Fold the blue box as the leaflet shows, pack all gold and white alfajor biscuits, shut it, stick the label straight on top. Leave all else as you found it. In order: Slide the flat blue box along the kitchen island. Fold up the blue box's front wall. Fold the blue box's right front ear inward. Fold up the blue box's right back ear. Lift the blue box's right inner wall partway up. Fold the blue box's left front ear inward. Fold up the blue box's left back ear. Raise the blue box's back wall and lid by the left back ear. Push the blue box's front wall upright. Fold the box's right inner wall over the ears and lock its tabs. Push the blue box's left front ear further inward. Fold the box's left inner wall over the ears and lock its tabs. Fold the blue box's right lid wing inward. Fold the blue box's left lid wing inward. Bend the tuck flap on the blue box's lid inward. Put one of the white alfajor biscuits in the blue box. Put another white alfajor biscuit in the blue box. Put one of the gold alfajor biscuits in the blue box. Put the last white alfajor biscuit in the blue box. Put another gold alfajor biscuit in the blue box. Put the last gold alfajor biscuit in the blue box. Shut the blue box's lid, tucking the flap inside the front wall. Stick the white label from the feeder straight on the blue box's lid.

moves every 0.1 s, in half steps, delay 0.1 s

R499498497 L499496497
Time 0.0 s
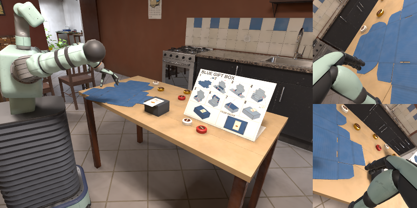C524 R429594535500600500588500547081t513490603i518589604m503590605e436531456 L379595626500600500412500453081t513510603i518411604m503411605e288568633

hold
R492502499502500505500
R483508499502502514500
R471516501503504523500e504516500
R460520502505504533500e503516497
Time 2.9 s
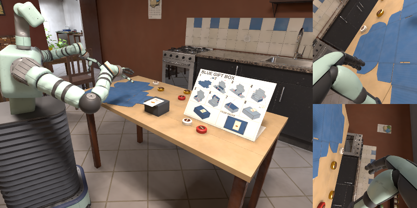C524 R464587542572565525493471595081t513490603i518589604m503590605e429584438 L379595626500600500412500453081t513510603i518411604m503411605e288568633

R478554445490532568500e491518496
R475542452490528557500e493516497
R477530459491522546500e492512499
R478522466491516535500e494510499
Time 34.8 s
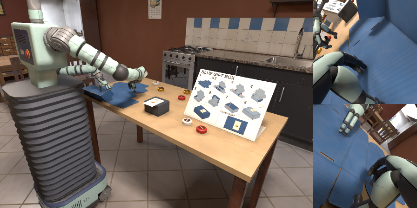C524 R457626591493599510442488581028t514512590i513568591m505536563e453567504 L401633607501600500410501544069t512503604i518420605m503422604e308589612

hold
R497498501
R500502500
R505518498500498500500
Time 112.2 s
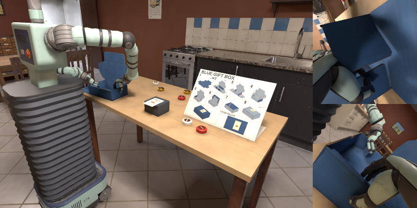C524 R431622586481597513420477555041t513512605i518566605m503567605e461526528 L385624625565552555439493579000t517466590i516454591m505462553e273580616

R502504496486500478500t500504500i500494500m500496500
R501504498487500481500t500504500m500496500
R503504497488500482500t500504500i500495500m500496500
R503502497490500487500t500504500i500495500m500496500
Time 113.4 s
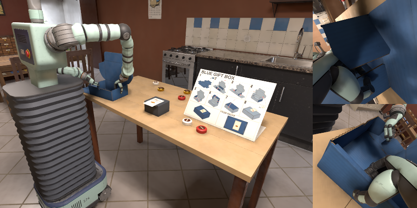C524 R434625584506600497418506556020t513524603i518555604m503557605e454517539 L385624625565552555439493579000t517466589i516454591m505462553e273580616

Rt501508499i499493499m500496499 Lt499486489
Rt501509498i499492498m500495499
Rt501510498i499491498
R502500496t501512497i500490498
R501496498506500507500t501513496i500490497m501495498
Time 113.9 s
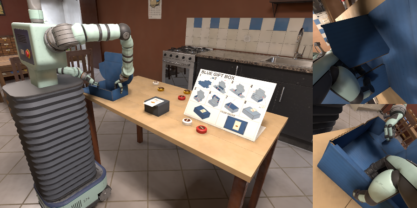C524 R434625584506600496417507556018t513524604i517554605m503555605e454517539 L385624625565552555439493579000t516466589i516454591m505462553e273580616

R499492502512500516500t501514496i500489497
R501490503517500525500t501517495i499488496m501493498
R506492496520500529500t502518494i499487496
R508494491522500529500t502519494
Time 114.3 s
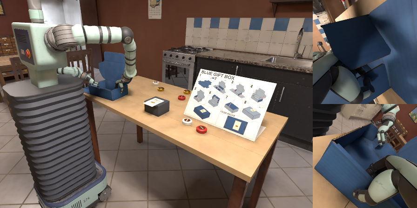C524 R434624585491599505418490556016t513524604i517553605m504553604e458521533 L385624625565552555439493579000t516466589i516454591m505462553e273580616

R508496491522500529500t502520493i500486495m500493498
R508496492516502522500
Rt502520492i499484493m500491496
R498498499497500497500
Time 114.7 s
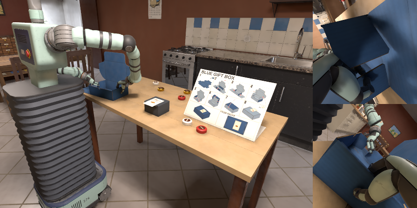C524 R435624584474595518422468554015t513526603i518553605m504554606e462531523 L385624625565552555439493579000t516465589i516454591m505462553e273580616

R497502501491500485500t502521492i499482493m500490496
R495506502487500479500t503522491m500490496
R496508500484500478500t503524490i500482492
R496510500485500480500t503525489i499482492
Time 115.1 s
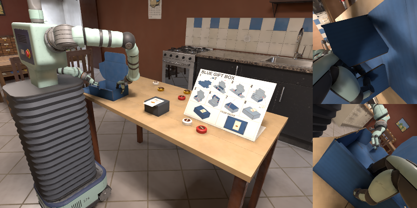C524 R435625584485598511419482555014t513526604i518552605m504553605e461527526 L385624625565552555439493579000t516465589i516454591m505462553e273580616

R496516498487500481500t503526488i498481492
R499518497489500484500t504529487m500491496
R502518496
R503516497499500502500t505531486i503481492m500490496
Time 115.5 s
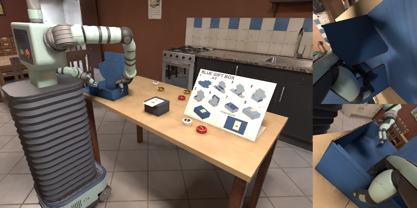C524 R434625584497600503417496556015t512524604i514551604m503552604e458521533 L385624625565552555439493579000t516465589i516454591m505462553e274580616

R506512496505500509500
R506510496507500510500t505533484i503480492
hold
Rt506534483i502478490m501488495
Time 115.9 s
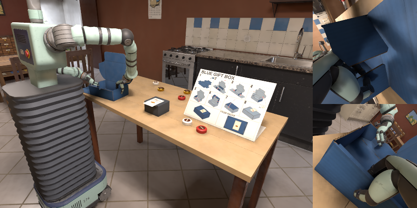C524 R435625584492599506418490556014t512525604i517552604m503553604e459523531 L385624625565552555439493579000t516465589i516454591m505462553e273580616

hold
Rt505535482i497477489
hold
R501506498498498499500
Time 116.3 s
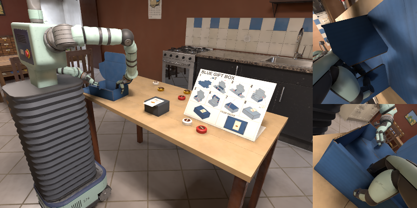C524 R435625584492599506418489556014t512525604i517552605m503553604e459524530 L385624625565552555439493579000t516465589i516454591m505462553e273580616

R504498502497496497500e492492518
R505494502502498505500
R507494499513500519500
R507492494518500528500
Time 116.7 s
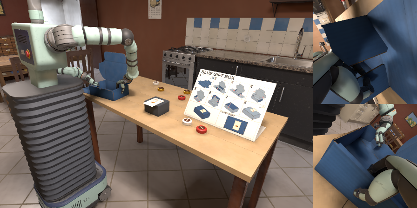C524 R436624585488599508417486554011t512527603i517550604m503551604e459523532 L385624625565552555439493579000t516465589i516454591m505462553e273580616

R508494492519500530500
R506496492517500525500t504529484i500478489m501489495
R505496493514500517500
R503496497509502510500
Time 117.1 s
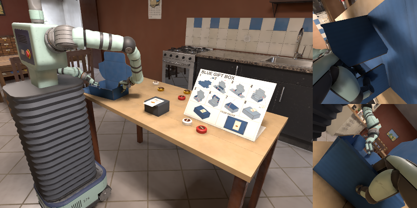C524 R437624584469593520422463551004t513532602i517548604m503549604e462533524 L385624625565552555439493579000t516465589i516454591m505462553e273580616

hold
hold
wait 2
R496496498
R496494500
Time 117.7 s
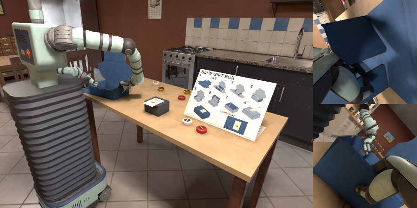C524 R437624584467592522423461551004t512532602i517548604m502549604e462535523 L385624625565552555439493579000t516465589i516454591m505462553e273580616

hold
R496494498
hold
hold
R496498500493498490500
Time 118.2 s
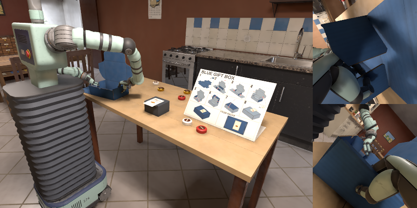C524 R437623584467592522423461551004t512532602i517548604m502549604e462534523 L385624625565552555439493579000t516465589i516454591m505462553e273580616

R496500500486498478500
R496502500483500473500
R496506500483500473500t504528484i500477487m502488493
R496508500483500475500
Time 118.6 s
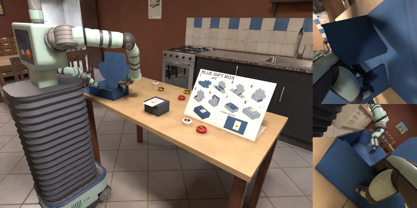C524 R437625584483598511418480553003t512532602i517547604m503548604e461528527 L385624625565552555439493579000t516465589i516454591m505462553e273580616

R496510500483500475500
R496512498487500481500e485488528
R499512497493500490500t504530483i499479489m499490496
R502508496503500503500
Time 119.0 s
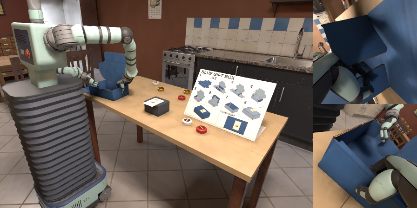C524 R436625584499600501416498555003t513531603i517546603m505547602e458521534 L385624625565552555439493579000t516465589i516454591m505462553e273580616

R504504495508500512500t505532482i499480490m499491497
R504504495507500510500
R502506495
Rt504530482i499479488m500489494
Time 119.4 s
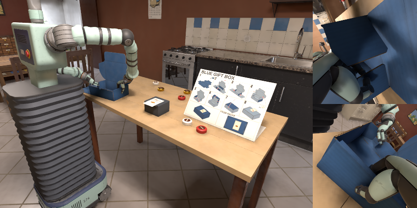C524 R437625584493600505417492555003t513531603i518547604m504548604e459524531 L385624625565552555439493579000t516465589i516454591m505462553e273580616

hold
hold
R503504499501498503500t503524489i500484492m500492496
R502504501t501509497i500494498m500497499
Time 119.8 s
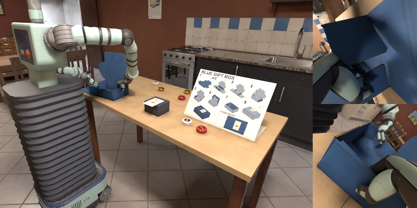C524 R437625584493600505417491554003t513531603i517546604m504547604e459524531 L385624625565552555439493579000t516465589i516454591m505462553e273580616

R504506502505498504500t500499500i501500500m500501500
R503512499506500507500i502501500m500502500
R503522499505500509500t500499500i501502500m500502500
R501526498505500509500t500499500i500502500m500502500
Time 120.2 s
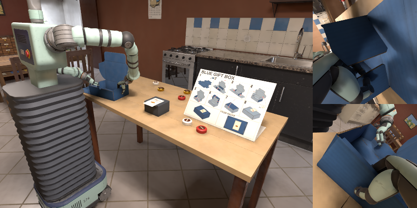C524 R437627585488599508417486553007t513529603i517548604m504549604e460527530 L385624625565552555439493579000t516465589i516454591m505462553e273580616

R500524496504500506500t500494500i500506500m500506500
R500522496503500503500t500491501i500509501m500508501
R501520498
R499520497t500496501m499504501 Lt499486488
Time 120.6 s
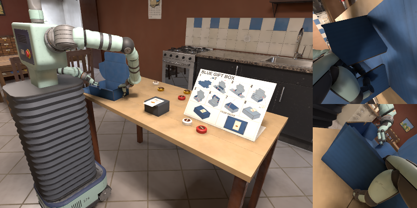C524 R437632585484598510417481553021t513522604i517556605m504556604e459534529 L385624625565552555439493579000t516465589i516454591m505462553e273580616

R499524497
R502528496
hold
R502524495
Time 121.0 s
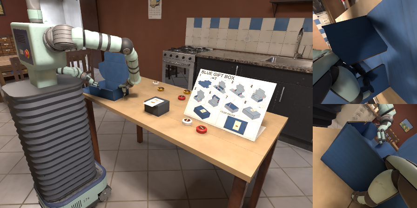C524 R437632585484598511417481553026t513520604i517558605m503558605e459535529 L385624625565551555439493579000t516465589i516454591m505462553e274580616

R502510495499500497500
R502494496497500497500
R499486497496500494500
R499480497497500492500
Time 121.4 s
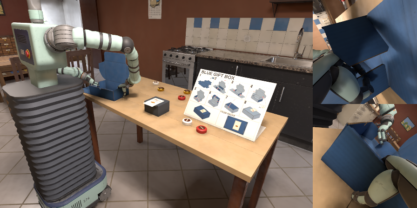C524 R437631585486599509417483553026t513520604i517558605m503558605e459534529 L385625625565552555439493579000t516465589i516454591m505462553e273580616

R497482497
hold
hold
hold
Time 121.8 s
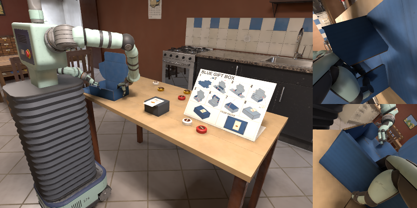C524 R437629584489599508417486553026t513520604i517558605m503558605e460530529 L385624625565552555439493579000t515465589i516453591m505462553e273580616

hold
hold
R500498500
R500500500
hold
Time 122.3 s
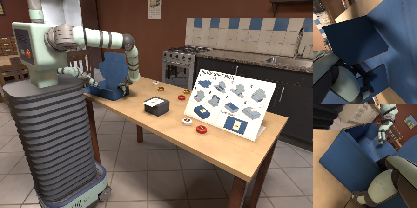C524 R437629585489599508417486553026t513520604i517558605m503558605e459530529 L385624625565552555439493579000t515465589i516453591m505462553e273580616

hold
hold
R502496496t500505500i500495500m500495500 Lt500493494i501506497
L502498496500500500500t500499500i500501500
R501496498i500494500m500495500 L516496489492492508500t500501500i500499500
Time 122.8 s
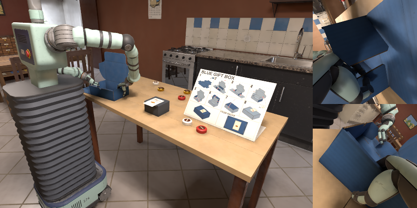C524 R437629584489599508417486553024t513521604i517558605m503557605e459530529 L385624625565552555439493579000t515465589i516453591m505462553e273580616

Rt500504500i500494500m500495500 L528494482484482517500t500502500i500498500
Ri500494500m500495500 L531494479481478522500t500502500i500497500
Rt499504500i500494500m500495500 L530490482481480524500t500503500i500497500
Rt499504500i500494500m500495500 L513472490479486523500t499510501i499492500m500501503
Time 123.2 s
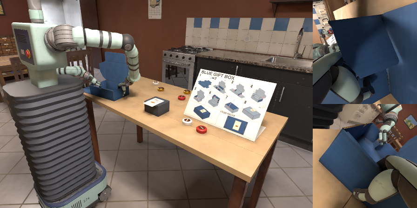C524 R438629584489599508417486553012t513526604i517550606m503551605e459530529 L390625622553564556431494573000t516467589i516452592m505463553e280588609

Rt500504500m500495500 L495452498476492524500t498515501i498487500m500500505e528490530
R498500499t501506498i500494498m500498499 L487444501475498526500t498518502i497484500m500500505e526476546
R498502499t502521491i499485493m501494496 L486446502476498524500t498513501m500500505
Rt504533482i499478487m501490494 L490466502485498515500t498508500m500500504
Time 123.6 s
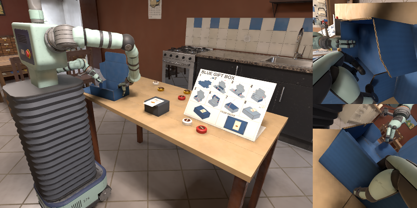C524 R438629584489599508417486553006t513528605i517546606m503547606e459530529 L390617621536581546428493569018t514481591i514439592m505463557e287587614

Rt505536479i499476486m501489494 L496488500m500500504
Ri499475485m500488494 Lm500500502
Lt501501500
L497498497497502501500t501500500
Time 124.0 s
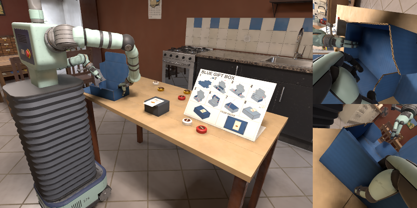C524 R438630584489599508417486553003t513530604i517545605m504546605e459530529 L389613621530586540427493568028t512489591i513433592m505463562e289584618

Ri498475486 L486496487488500508500
L477496479478498516500
L472498475473498521500
L472498475473498521500
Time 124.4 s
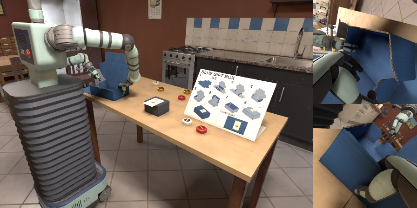C524 R438630584489599508417486553003t513530604i517545605m501546605e459530529 L386613618524591532428495569028t513489591i513433592m505463562e289582620

L472498475471498520500
L471500476471498522500e501488513
L471508476471498520500e500494509
L475520478475498517500e500498504
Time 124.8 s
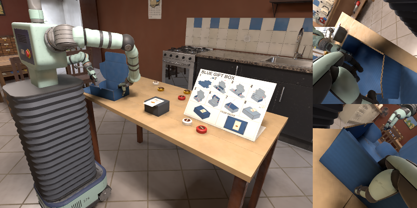C524 R438630584489599508417486553003t513530604i517545605m501546605e459530529 L379613612509599512427498568028t513489591i513433592m505463562e288579624

L489540486486498511500e504510491
L507550494e514520478
L533532495497496501500e535520485
L557508490500494500500e555514494
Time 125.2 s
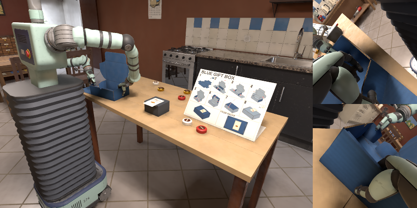C524 R438630584489599508417486553003t513530604i517545605m501546605e459530529 L377622609500600500426500567028t513489591i513433592m505463562e289581622

L562498479503492499500t499500500e558514493
L557496466501488498500e550514485
L545496452500486500500e539518476
Rt504534480i498475485m504487493 L531498444500484500500
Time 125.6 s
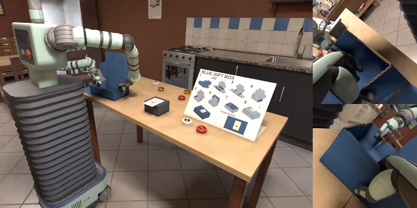C524 R438630584489599508417486553003t513530604i517545605m501546605e459530529 L390623604500600500422500562028t513489591i513433592m505463562e301584620

L515500441501476498500
L502498451501474498500
L499498487501494498500
L499496526500518500500
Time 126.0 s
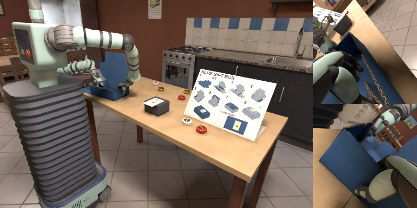C524 R438630584489599508417486553003t512530604i518545605m500546605e459530529 L394624593500600500413500549028t512489591i513433592m505463562e303589612

L488494552500524500500t500500499
L476494559500520500500
L462490551500514500500t501500500
L454480541500510500500
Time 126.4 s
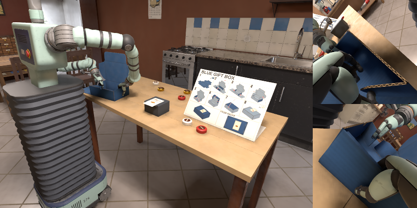C524 R438630584489599508417486553003t512530604i518545605m500546605e459530529 L392623602500600500420500561028t512489590i513433592m505463562e303584619

L461456524500508500500e471476527
R497500497 L470436518498506499500e479472528
R493500490500504500500 L465452546495502496500e467472525
R488500484500508500500 L455480578491500492500e452476516
